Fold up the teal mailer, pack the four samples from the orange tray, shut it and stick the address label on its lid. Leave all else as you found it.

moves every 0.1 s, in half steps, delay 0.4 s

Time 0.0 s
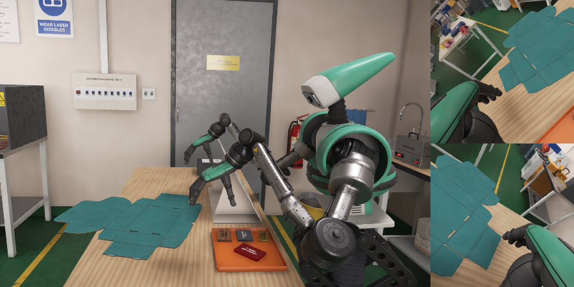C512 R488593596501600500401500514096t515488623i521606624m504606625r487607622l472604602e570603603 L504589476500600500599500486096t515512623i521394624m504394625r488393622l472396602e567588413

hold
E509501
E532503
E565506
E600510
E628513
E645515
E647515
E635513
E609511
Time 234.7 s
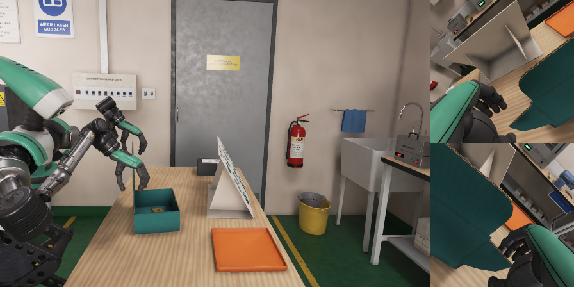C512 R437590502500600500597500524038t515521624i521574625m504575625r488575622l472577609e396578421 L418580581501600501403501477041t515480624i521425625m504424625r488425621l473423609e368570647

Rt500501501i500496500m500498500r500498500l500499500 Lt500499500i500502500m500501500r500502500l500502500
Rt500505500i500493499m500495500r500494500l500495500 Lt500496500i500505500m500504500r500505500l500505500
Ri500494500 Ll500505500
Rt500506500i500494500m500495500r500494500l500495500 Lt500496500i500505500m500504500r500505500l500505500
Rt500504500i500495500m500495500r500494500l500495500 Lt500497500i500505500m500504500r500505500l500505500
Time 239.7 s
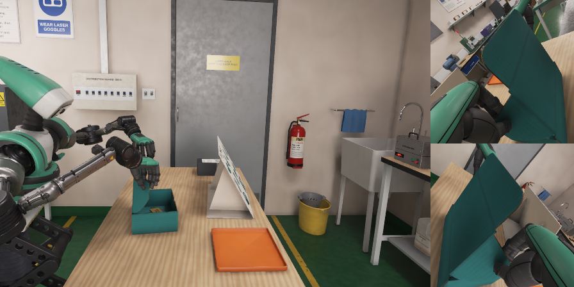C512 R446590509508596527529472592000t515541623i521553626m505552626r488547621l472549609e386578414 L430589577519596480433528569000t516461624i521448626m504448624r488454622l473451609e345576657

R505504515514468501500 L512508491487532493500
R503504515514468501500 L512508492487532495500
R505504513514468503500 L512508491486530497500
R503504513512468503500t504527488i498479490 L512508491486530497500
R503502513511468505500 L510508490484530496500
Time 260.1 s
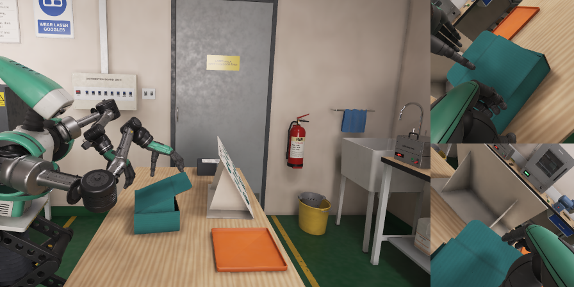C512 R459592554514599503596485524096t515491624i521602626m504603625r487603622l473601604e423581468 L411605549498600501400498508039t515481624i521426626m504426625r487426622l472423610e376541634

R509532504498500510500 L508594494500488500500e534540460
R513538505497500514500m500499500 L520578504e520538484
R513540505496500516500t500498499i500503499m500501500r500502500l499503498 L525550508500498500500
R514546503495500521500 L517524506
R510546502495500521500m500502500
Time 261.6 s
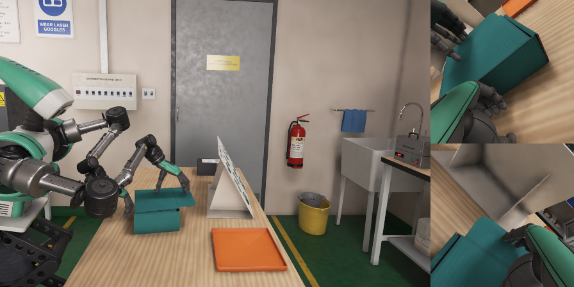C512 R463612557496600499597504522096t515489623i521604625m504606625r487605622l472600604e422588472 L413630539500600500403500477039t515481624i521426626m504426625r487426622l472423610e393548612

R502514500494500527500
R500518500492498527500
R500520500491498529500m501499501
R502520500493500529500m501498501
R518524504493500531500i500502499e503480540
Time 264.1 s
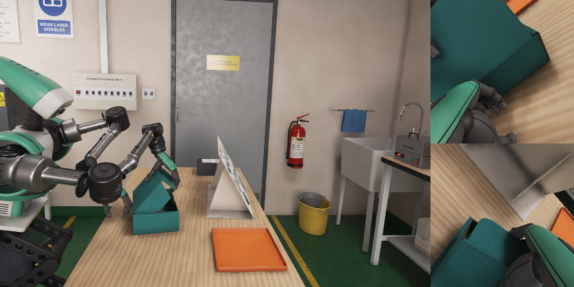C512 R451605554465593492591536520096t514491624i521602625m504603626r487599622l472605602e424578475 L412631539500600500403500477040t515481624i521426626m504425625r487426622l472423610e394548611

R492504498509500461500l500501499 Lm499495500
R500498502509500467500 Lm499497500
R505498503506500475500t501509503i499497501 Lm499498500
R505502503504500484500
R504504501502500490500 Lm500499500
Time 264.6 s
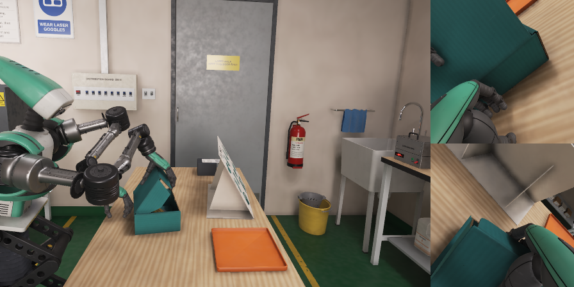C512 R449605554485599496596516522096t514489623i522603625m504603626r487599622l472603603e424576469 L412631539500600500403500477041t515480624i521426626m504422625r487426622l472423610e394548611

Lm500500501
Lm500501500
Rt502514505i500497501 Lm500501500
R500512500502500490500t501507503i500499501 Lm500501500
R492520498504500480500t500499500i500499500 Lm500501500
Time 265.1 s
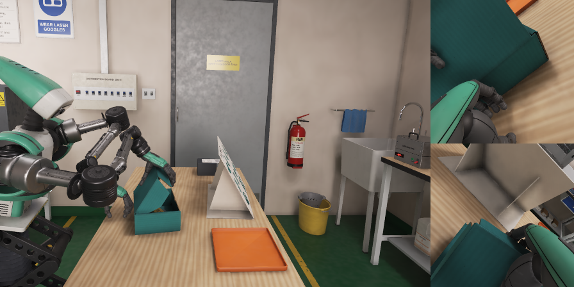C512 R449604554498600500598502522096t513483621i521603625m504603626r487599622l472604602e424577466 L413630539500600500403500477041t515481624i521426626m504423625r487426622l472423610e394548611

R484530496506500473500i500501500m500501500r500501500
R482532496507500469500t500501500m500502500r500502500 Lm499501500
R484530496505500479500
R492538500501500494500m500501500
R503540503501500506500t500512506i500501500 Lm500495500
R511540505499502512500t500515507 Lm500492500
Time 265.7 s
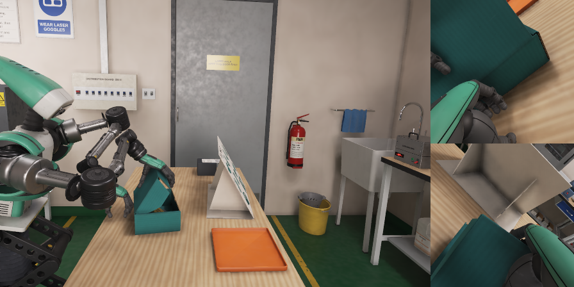C512 R449606554507600502597492522096t513477619i521603625m504603626r487599622l472604602e423578464 L413630539500600500403500477040t515481624i521426626m504425625r487426622l472423610e394548611

R516540504497502512500t501517508
R516538504498502510500t501519508 Lm500490501
R515536505501502504500t499521509e498508498 Lm500490501
R515532505t500522509i500498501 Lm500491501
R518526504505504489500t500523509i500497501
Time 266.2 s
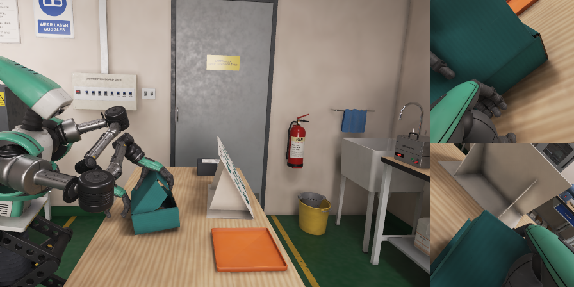C512 R448608554508600502597492523096t513471615i521606624m504605626r487600622l471604602e423580464 L412630539501600501403501477036t515481624i521426626m504432625r487426622l472423610e394548611

R523520505504504480500t500527510
R531514507505504477500t500530511
R535506508508502475500t501527509 Lm500501500
R532504505507502477500t502526508 Lm500504499
R526512504505502479500r500498500 Lm500505499
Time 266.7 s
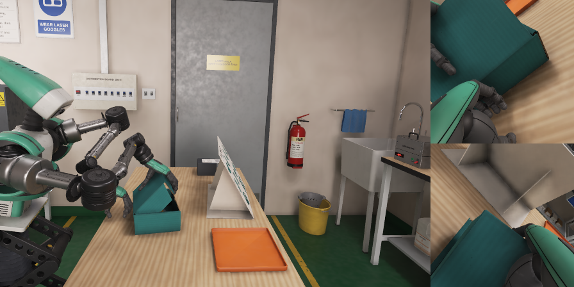C512 R452611555496600499597504524096t513471615i521607624m504605626r487600622l471604602e423579466 L412630539500600501403500477040t515481624i521426626m504424626r487426622l472423610e394548611

R523518505504500482500t502526508 Lm500504500
R521520505504500484500t501522506r500497501
R518516502503500488500t500514503
Rt500505501i500502499r500499500
R506514499501500494500t500503500i500503499r500501500
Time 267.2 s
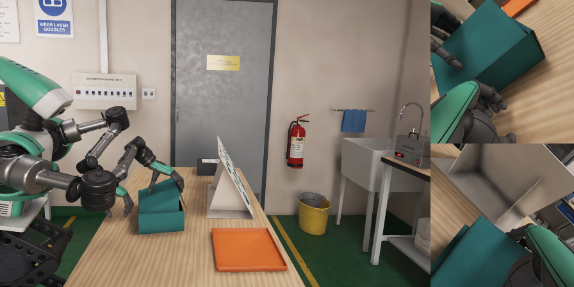C512 R458612556507600502597492522096t513478619i521605624m504605626r487602622l472604602e423580466 L413630539500600500403500477041t515481624i521426626m504423625r487426622l472423610e393548612

Rt500502499
Rt500500499r500501500
Rt500500499
Rt500497498
Rt500498498
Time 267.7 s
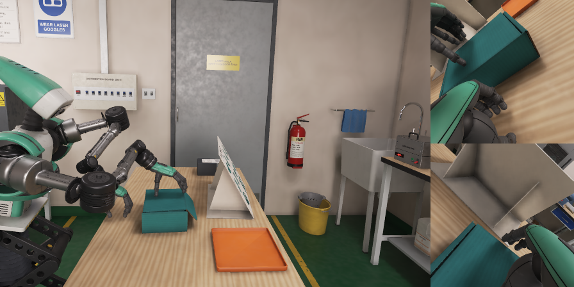C512 R461613557514599504596485522096t514491624i521601626m504605626r487600622l472604602e423581465 L413630539500600500403500477039t515481624i521426626m504426625r487426622l472423610e393548612

hold
hold
hold
hold
hold
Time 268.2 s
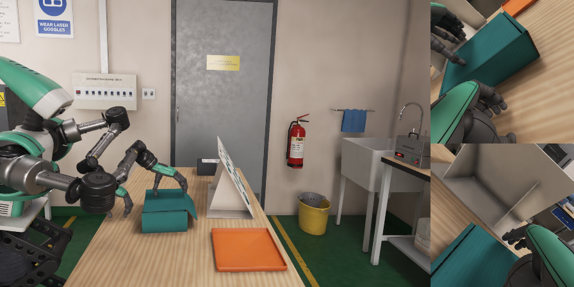C512 R462613557514599504596485522096t514488621i521604625m504605626r487601622l472604602e423581465 L413630539500600500403500477039t515481624i521426626m504426625r487426622l472423610e394548612

hold
hold
hold
hold
hold
hold
Rt501500500
hold
hold
R500510500
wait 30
Rt501500501
hold
hold
hold
hold
hold
hold
hold
hold
hold
hold
hold
hold
hold
hold
Le501510504
Le504544517
Le504572526
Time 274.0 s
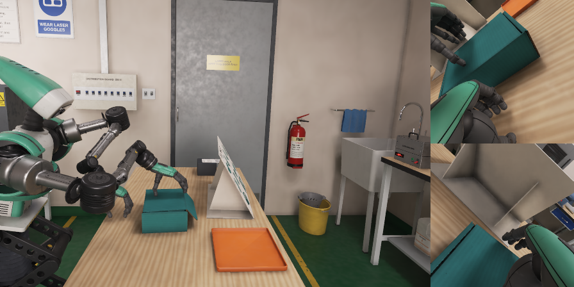C512 R462613557515599504596485522096t514487621i521604625m504605626r487601622l472604602e423581465 L413630539500600500403500477039t515481624i521426626m504426625r487426622l472423610e393548612

L500502500e504586530
Le499586522
Le496590518
Rt502500500 Le491588514
Le488588509
Le483584504
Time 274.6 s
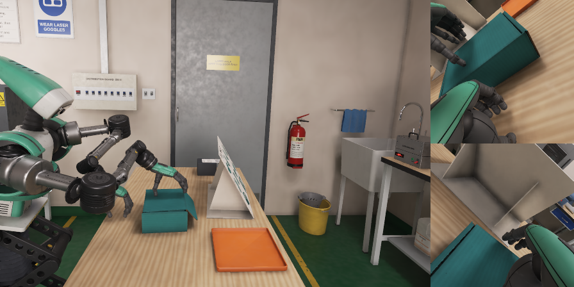C512 R462613557515599504596485522096t514487621i521604625m504605626r487601622l472604602e423581465 L413630539500600500403500477039t515481624i521426626m504426625r487426622l472423610e394560616

Le481582502
Le484558498
hold
hold
hold
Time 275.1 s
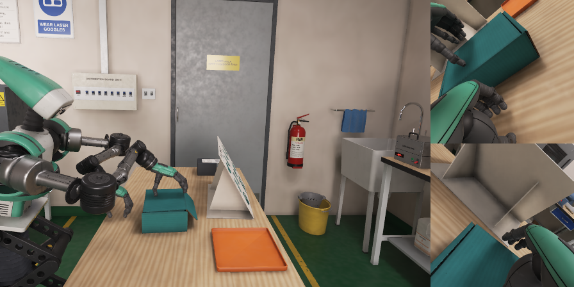C512 R462613557515599504596485522096t514487620i521604625m504605626r487601622l472604602e423581465 L413630539500600500403500477039t515481624i521426626m504426625r487426622l472423610e392581619

hold
R501470496 L498456502e515454499
R501432486t501507505i500498501m500499500r500499499l500499501 L497414505e521406507
R508422455500502498500t500519504i500492500m500493499r500493499l500495503 L505398532500506500500e499380539
R511450423499504504500t499521503i500489500m500489499r500489500l501492505 L513416560500514500500e462408576
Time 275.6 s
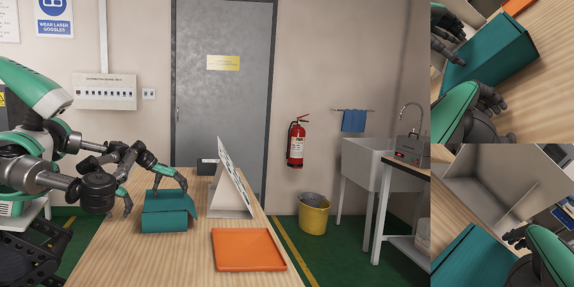C512 R462613557515599504596485522096t514487620i521604625m504605626r487601622l472604602e423581465 L413630539500600500403500477039t515481624i521426626m504426625r487426622l472423610e390589619

R514478401499504506500t500511500i500489500m500489500r500487500 L526436586500518500500e432448601
R518492395499504506500i500489500m500488500r500487500 L534448596500520500500e414476606
R518500393499504506500t500503498i500488500m500488500r500488500l500493503 L537454601500522502500e406492596
R518500393498504508500t500499498i500489500m500488500r500489500l500492503 L534456602500522500500t500502501i500497500m500497500r500497500l500498500e401502584
R516500393498502508500t500505499i500489500m500488500r500495500l500491502 L532460604500516500500t500506501i500494500m500494500r500494500l500495500
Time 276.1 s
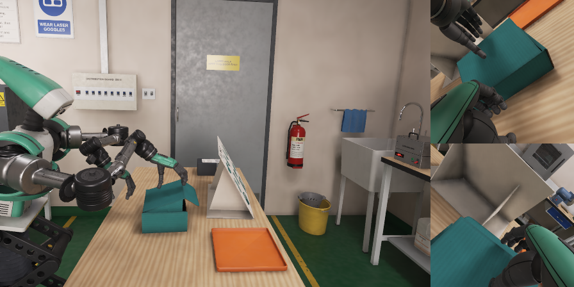C512 R464601546514599503597486520076t515504625i521594625m504597625r487592622l472598605e422576459 L414612547500600500401500483039t515481624i521426626m504426625r487426622l472423610e389570626

R517500391498502508500t500509500i500495500m500493500r500496500l500489501 L529466607500510500500t500505500
R517500391496504507500t500510500i500495500m500495500l500489500 L525474608500502502500
R516500393498504508500t499500500i500498500m500499500l500492500e445484436 L522482612500494502500
R516500393499504506500t500506499i500494499m500496499e443482442 L517488613500486502500
R517500391499504506500t500501500i500499500m500498500l500499500e441484445 L515492614500482502500
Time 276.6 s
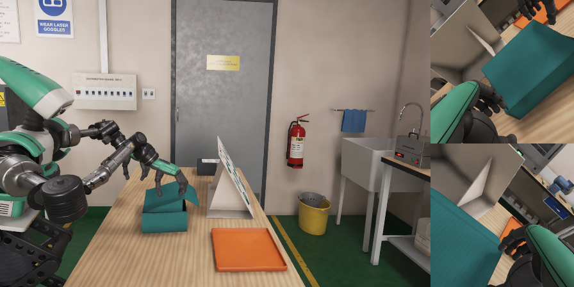C512 R467601522509600502598491518057t515507625i521579626m504580625r487577622l472588609e412575437 L422602570500600500400500499044t515483625i521424626m504423626r487423622l472421610e366568649

R517500391498504508500t500505500l500499500 L513496614500480502500
R517498399498504508500t500506499i500499500m500499500 L513498614499478504500
R511500435t501515497i500493498m500496499 L511498613499478504500
Rt500501500i500501500m499500500 L513496616502478502500
Rm500501501 L513498616502478502500
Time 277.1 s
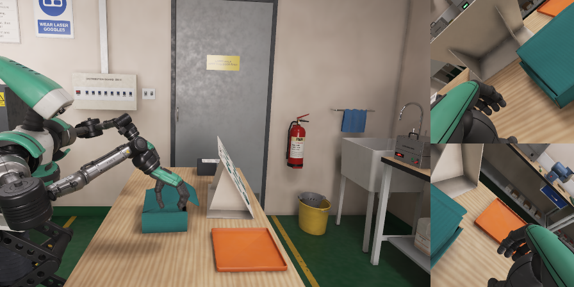C512 R471601492503600501599497515041t515517624i521572625m504574625r487575622l472577609e398572421 L428597601498600499400498491051t515486624i521420626m504420626r487420622l472418610e346567657

Rm500502501 L513498616501476504500
L511496613499476504500
L511496613500478502500
L511496613502478502500
L511498615502478502500
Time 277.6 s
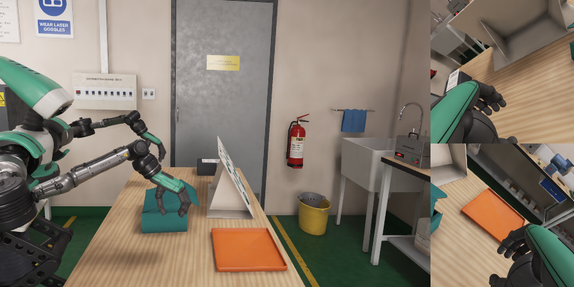C512 R473601481500600500599500513037t515521624i521573625m504574625r487575622l472576609e391571417 L431597629496600498404495472051t515486624i521420626m504420626r487420622l472418610e334567659

L513498614502478502500e508494500
L513498607500480502500
L507496569502486502500
L502498527502494500500
hold
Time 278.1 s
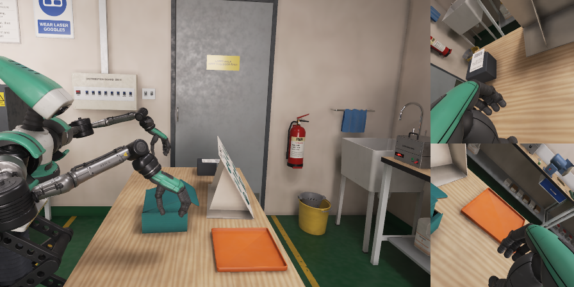C512 R473601481500600500599500513039t515520624i521574625m504574626r487575622l472576609e391571417 L434596658493600496411492454051t515486624i521420626m504420626r487420622l472418610e333567659

hold
hold
B500502499
B501508495
B502516490
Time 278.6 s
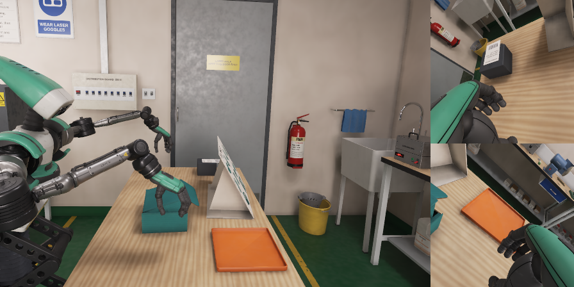C512 R473601481500600500599500513039t515520624i521574625m504574626r487575622l472576609e392571417 L435596670493600495415491447051t515486624i521420626m504420626r487420622l472418610e335567659

B503525485
B503534481
B505542476
B506549472
B507555468
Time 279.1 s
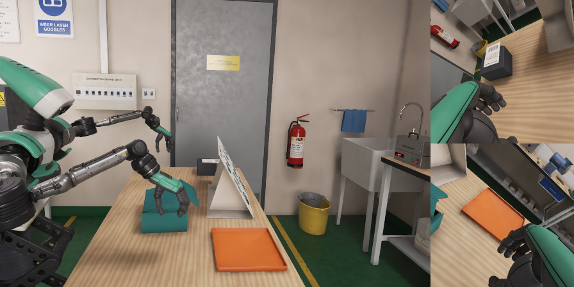C512 R472601482500600500599500512039t515520624i521574625m504574626r487575622l472576609e390571419 L437595671493600496414492449051t515486624i521420626m504420626r487420622l472418610e336567662

B507561464
B509566461
B510570460
B510572459
B510573457
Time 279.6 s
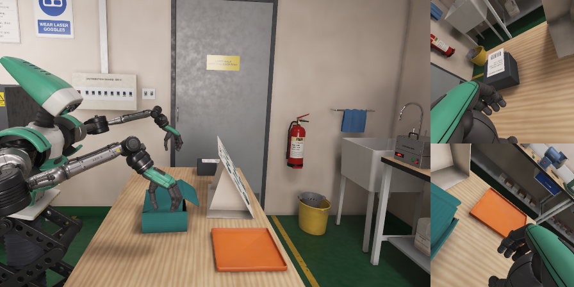C512 R465601492500600500600500502039t515520624i521574625m504574626r487575622l472576609e378571435 L448595684492600496410492457051t515486624i521420626m504420626r487420622l472418610e346567682

B510573457
B510573458
B509570459
B509567460
R500500498 L500500498 B508563463
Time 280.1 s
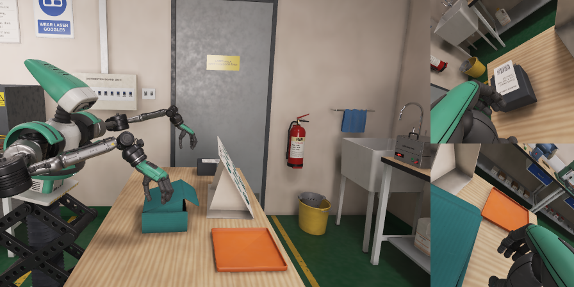C512 R456601508500600500599500488039t515520624i521574625m504574626r487575622l472576609e363571463 L467596700492600497405492471051t515486624i521420626m504420626r487420622l472418610e365567712

B507558467
B506551470
B505544474
B504537479
B503529484
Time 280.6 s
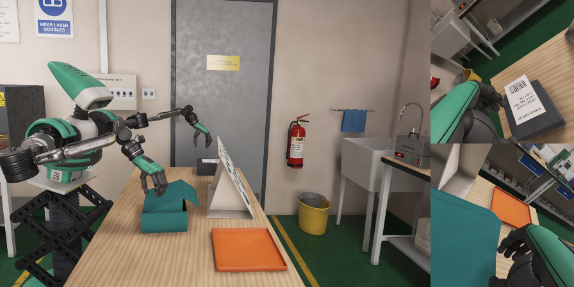C512 R450601523500600500597500474039t515520624i521574625m504574626r487575622l472576609e351571493 L487596712492600498402491484051t515486624i521420626m504420626r487420622l472418610e389567739

B503520489
B501510494
hold
hold
hold
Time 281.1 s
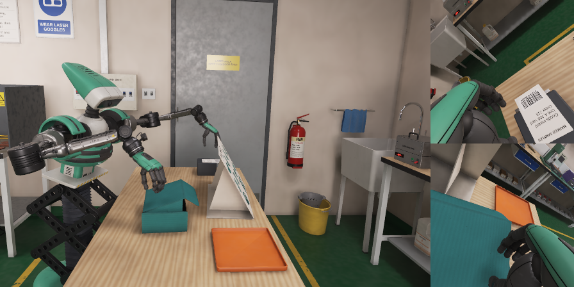C512 R448601533500600500594500467039t515520624i521574625m504574626r487575622l472576609e346571511 L500596719491600499401491492051t515486624i521420626m504420626r487420622l472418610e405567753

hold
R501492504 L497500497
R500460515t500494500i500506500m500506500r500505500l500506500 L473496461
R501430529501500502500t500488500i500511500m500511500r500511500l500511500 L449492424
R509436558502498506500t500484500i500516500m500516500r500514500l501512500 L433492402
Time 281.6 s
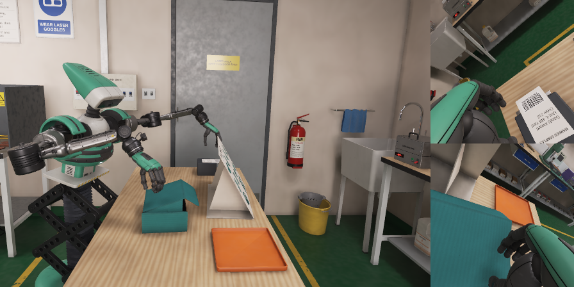C512 R447601533500600500594500466039t515520624i521574625m504574626r487575622l472576609e346571514 L500595718492600499401492492051t515486624i521420626m504420626r487420622l472418610e407567755

R520464584502496508500t500483500i500516500m500516500r500516500l501511498 L433494400
R529490602503496510500 L433496400498502501500
R531500604503496512500l499507498e588498529 L433496402498506501500
R529504604503496512500e588494535 L431498402500512500500
R527502603503496512500 L429500401500518500500
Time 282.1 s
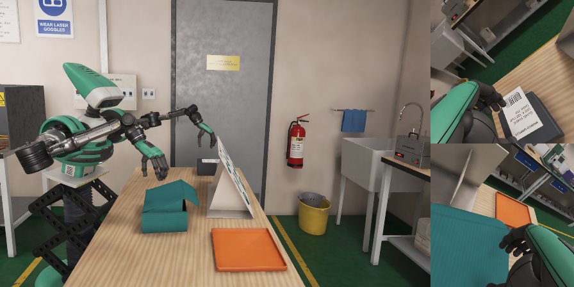C512 R448590541498600501594502467065t515507624i521587626m504587626r487587622l473588609e352570515 L490594704492600500401492492051t515486624i521420626m504420626r487420622l472418610e406567755

R527504603503496512500l500502499 L427508403498524501500e521494484
R529504604503496512500 L426512406498528499500e521496484
R531504604503496510500 L426516407497534497500
R529504604503496510500 L427520409497540497500
R529502604503496510500 L429518411497542497500
